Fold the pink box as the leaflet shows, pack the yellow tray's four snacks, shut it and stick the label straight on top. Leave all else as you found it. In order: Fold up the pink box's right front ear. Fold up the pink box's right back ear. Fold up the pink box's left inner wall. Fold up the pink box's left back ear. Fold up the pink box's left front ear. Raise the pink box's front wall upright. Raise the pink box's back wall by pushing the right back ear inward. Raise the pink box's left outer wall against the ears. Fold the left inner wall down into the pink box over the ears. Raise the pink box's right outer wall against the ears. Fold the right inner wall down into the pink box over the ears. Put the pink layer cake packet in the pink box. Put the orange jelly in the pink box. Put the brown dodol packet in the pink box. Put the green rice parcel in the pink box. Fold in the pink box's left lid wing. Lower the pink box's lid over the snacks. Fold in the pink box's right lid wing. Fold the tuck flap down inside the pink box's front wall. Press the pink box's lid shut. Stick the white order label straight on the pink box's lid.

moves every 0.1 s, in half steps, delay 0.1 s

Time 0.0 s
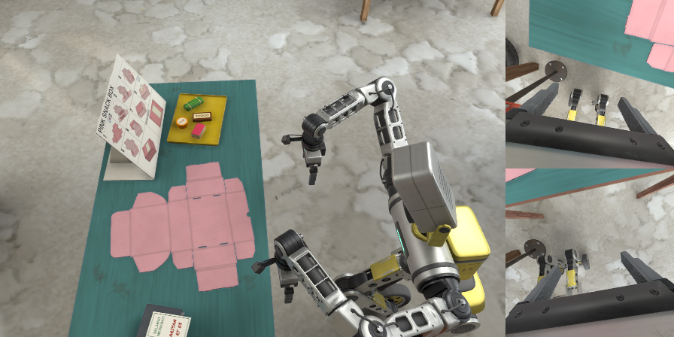C551 R543820505500600500489500599110e601769548 L520821402500600500489500599110e565780347

hold
R500496500 L500496500
R500486500e500486500 L500486500e500486500
R500474500e500472500 L500474500e500472500
R500462500e500462500 L500462500e500462500
R500454500e502458499 L500452500e501458502
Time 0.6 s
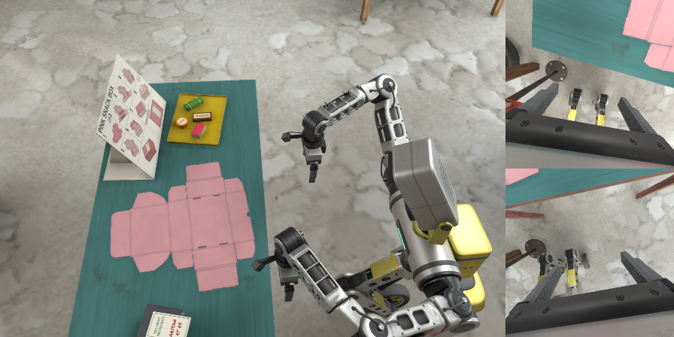C551 R543815505500600500489500599110e601764548 L520816402500600500489500599110e565775347

R500448500e501456497 L500448500e501456502
R500454500e502458499 L500454500e501458502
R500462500e500462500 L500462500e500462500
R500464500e500462500 L500464500e500462500
R500464500e500462500 L500464500e499462498
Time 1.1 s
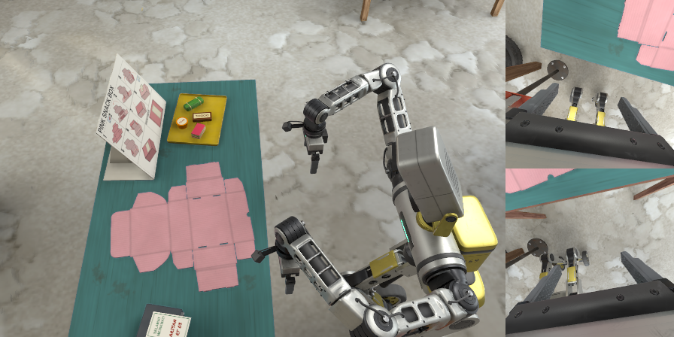C551 R543803505500600500489500599110e602753547 L520804402500600500489500599110e565763348

R500462500e500460500 L500462500e500460500
R500460500e500460500 L500462500e500460500
R500460500e500460500 L500460500e500460500
R500462500e498462501 L500462500e500462500
R500462500e498462501 L500462500e500462500
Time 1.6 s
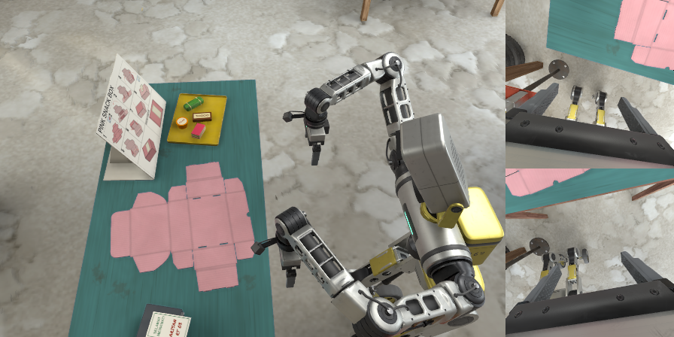C551 R543792505500600500489500599110e601742547 L520793402500600500489500599110e565753348

R500462500e500460500 L500462500e500462500
R500462500e500460500 L500462500e500460500
R500466500e499462503 L500466500e499462498
R500476500e498468504 L500474500e498468497
R500488500 L500488500e499484498
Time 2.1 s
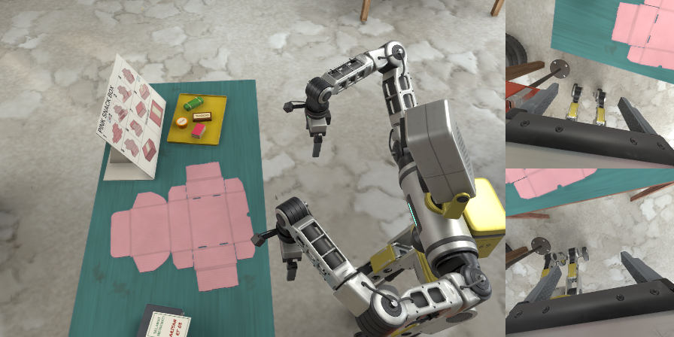C551 R543783505500600500489500599110e601732548 L520784402500600500489500599110e565743347

hold
R500500500
hold
hold
hold
B500500496
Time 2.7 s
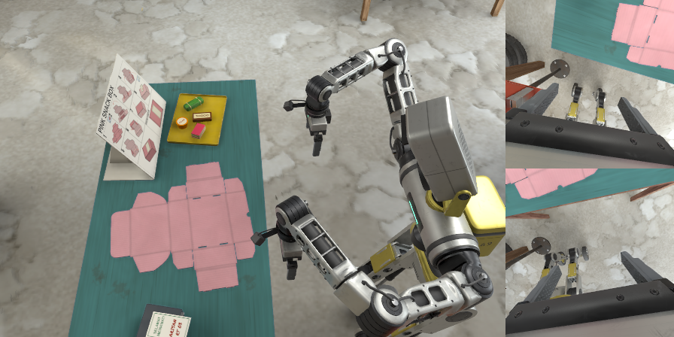C551 R543783505500600500489500599110e601731548 L520784402500600500489500599110e565742347

B500500488
B500500479
R501500502 B500500469
L499500503 B500500459
R501500502 B500500451
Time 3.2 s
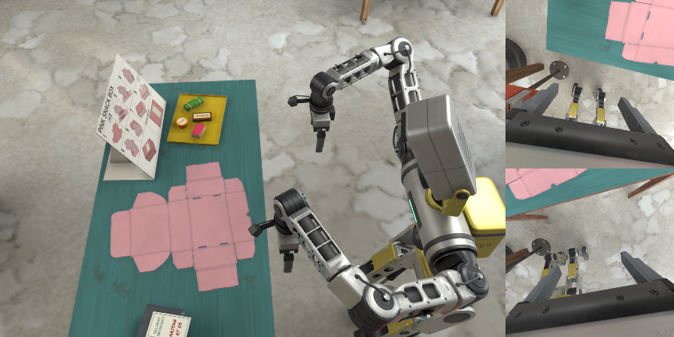C551 R550783513500600500499500600110e612731550 L517784412500600500498500600110e557742354

B500500444
B500500437
B500500431
R501500502 B500500426
B500500422
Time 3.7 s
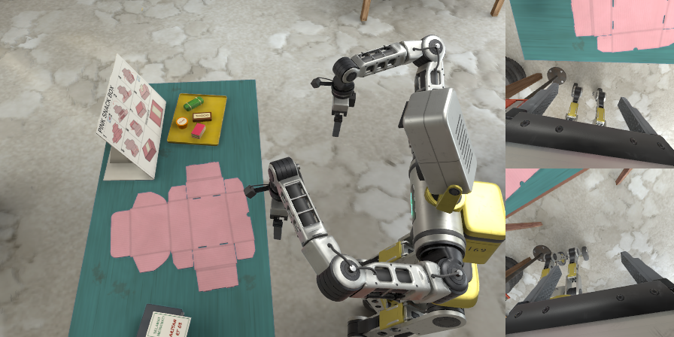C551 R572783531500600500523500597110e641732552 L516784441500600500523500597110e541742375

L501500502 B500500420
B500500419
B500500419
B500500420
B500500423
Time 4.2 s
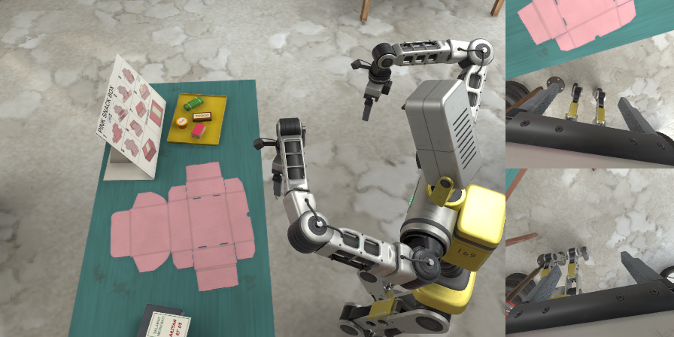C551 R602783544500600500548500588110e677732545 L523784473500600500548500588110e528742406

B500500426
B500500431
B500500437
B500500444
L499498498 B500500451
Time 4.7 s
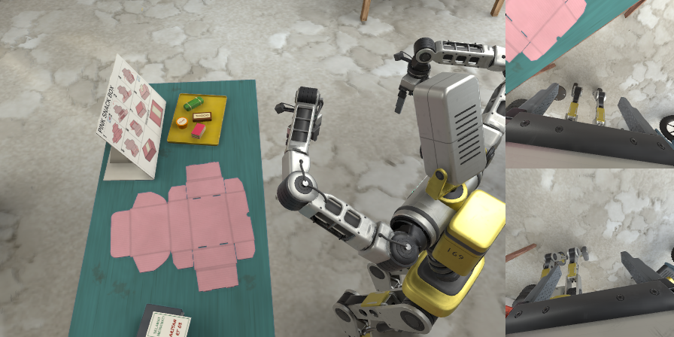C551 R632783549500600500569500572110e704732530 L537784501500600500569500572110e524742433

B500500459
B500500468
R497500499 B500500478
L497500499 B500500488
B502500497
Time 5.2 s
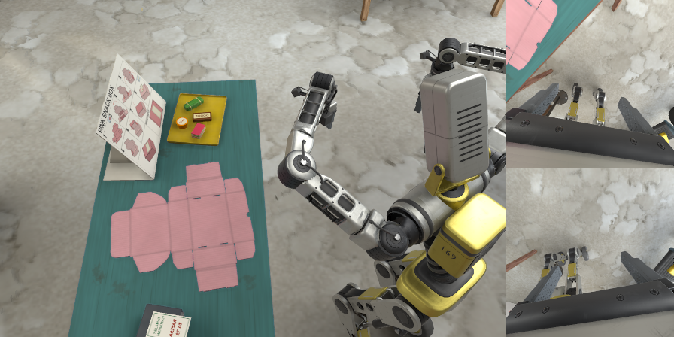C551 R646783548500600500578500563110e714731522 L547783512500600500578500563110e525742445

B510500501
R498500501 B523500501
L497504502 B536500499
B546500499
B554500500
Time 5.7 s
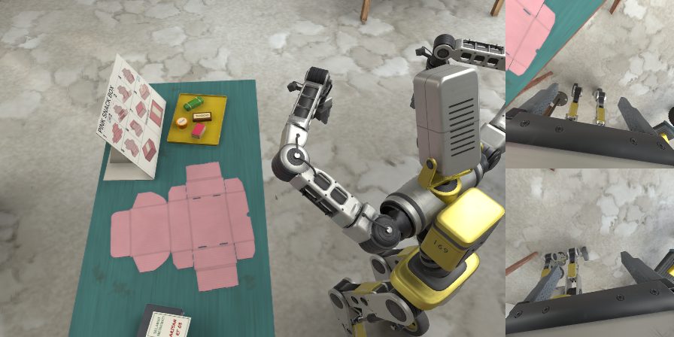C551 R640783557500600500578500563110e705731533 L539784521500600500578500563110e516742456

B560500500
B564500499
B565500499
B562500500
B558500500
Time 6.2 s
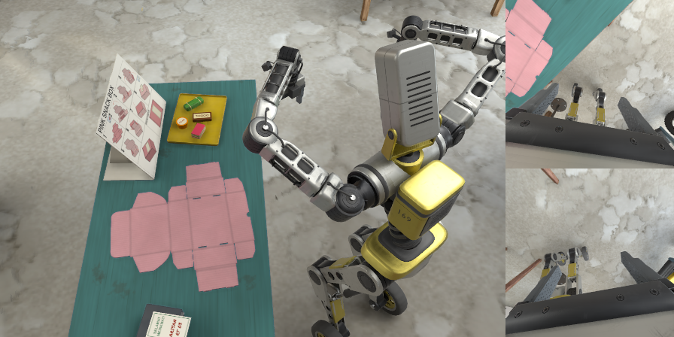C551 R619783583500600500578500562110e684731560 L519784547500600500578500563110e495742482

L502498499 B551500500
B542500500
B531500500
B519500500
hold
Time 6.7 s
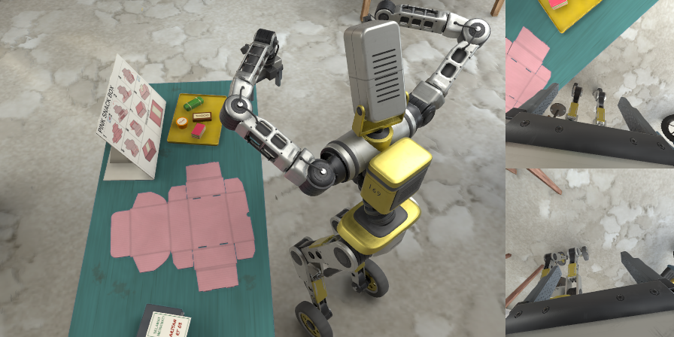C551 R603783602500600500578500562110e671731576 L503784566500600500578500563110e482742499

B501500505
B501500514
B504500525
R497500502 B506500534
R497500499 B507500543
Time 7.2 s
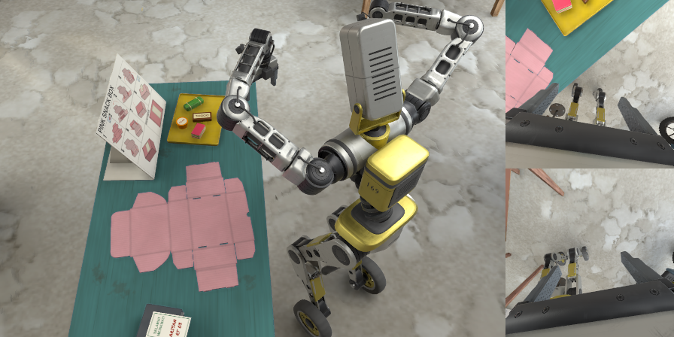C551 R595783604500600500574500568110e664731582 L498784561500600500574500568110e481742492

L499500498 B508500551
B509501558
R498500501 B511501564
L499500498 B511501570
B512500575
